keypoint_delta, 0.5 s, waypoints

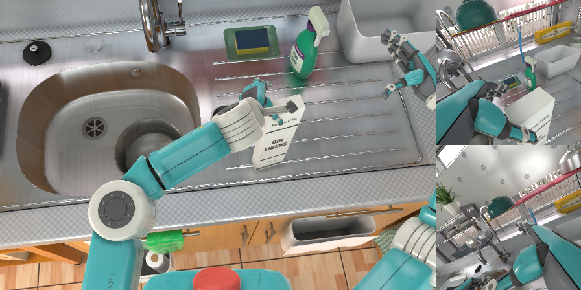R 245 511 348, -98 7 18, 18 0 98, 63, tips 10 -25 70, 14 87 70, 2 88 71, -8 88 69, -21 83 54. L 100 638 349, 58 80 14, 23 0 -97, 63, tips 10 8 81, 13 -69 82, 3 -70 83, -8 -70 80, -18 -68 68. Camera 1676, 0 92 38, 100 0 0

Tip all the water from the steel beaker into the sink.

R499500500501500505499500496t500499501i500500500m500499500r500500500l500500500 L391524491547457534532453530t500500500i500500500m500500500r500501500l500498499
